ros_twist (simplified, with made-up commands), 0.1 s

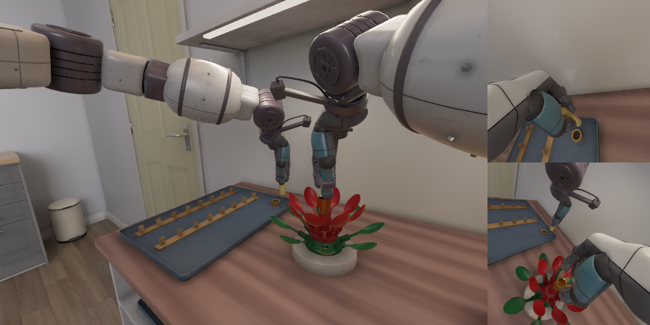R 788 53 162, 0 0 -100, 88 47 0, 38, tips 21 28 153, 34 87 154, 9 87 154. L 962 281 94, 0 0 -100, -86 -51 0, 10, tips 22 -44 153, 33 -74 154, 8 -74 155. Base. Camera 348 -147 323, 70 68 -23, 68 -73 -7

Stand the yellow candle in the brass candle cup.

right_twist: {linear: {x: 0.170, y: -0.016, z: 0.111}, angular: {x: 0.04, y: 0.02, z: 0.70}}
right_gripper: {position: 0.039}
right_thumb: {thumb_x: 0.000, thumb_y: 0.000, thumb_z: 0.000}
right_index: {index_x: 0.000, index_y: 0.000, index_z: 0.000}
right_middle: {middle_x: 0.000, middle_y: 0.000, middle_z: 0.000}
left_twist: {linear: {x: -0.068, y: -0.090, z: 0.151}, angular: {x: 0.00, y: -0.01, z: -0.35}}
left_gripper: {position: 0.000}
left_thumb: {thumb_x: 0.000, thumb_y: -0.013, thumb_z: -0.010}
left_index: {index_x: 0.000, index_y: 0.000, index_z: 0.000}
left_middle: {middle_x: 0.002, middle_y: 0.007, middle_z: -0.010}
cmd_vel: {linear: {x: 0.000, y: 0.000}, angular: {z: 0.00}}
